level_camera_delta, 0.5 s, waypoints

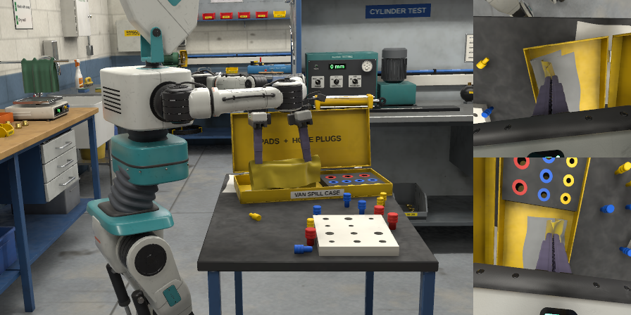R 231 445 1924, 14 99 -6, 11 -7 -99, 2. L 63 445 1905, 1 100 -7, -11 7 99, 3. Base. Camera 576, -1 22 98, 100 3 0

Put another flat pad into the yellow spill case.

R497500523498499499499 L497500523499500500503
